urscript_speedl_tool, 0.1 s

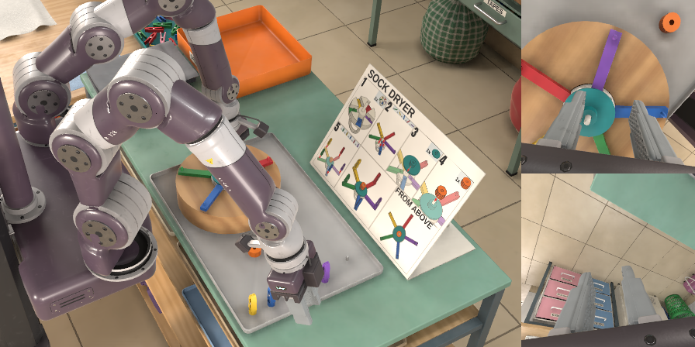R 87 1096 779, 27 96 -9, 38 -2 93, 33. L -55 1259 1280, 10 99 -10, -58 -2 -82, 51. Base. Camera 2247, 1 71 71, 100 -1 0

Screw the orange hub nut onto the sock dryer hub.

speedl(in_tool([-0.002, -0.004, 0.002, 0.00, 0.00, 0.00]), a=5) # right
rq_move(166) # right
speedl(in_tool([0.214, 0.137, 0.084, -0.05, -0.43, 0.25]), a=5) # left
rq_move(115) # left
set_base([0.000, 0.000, 0.00])
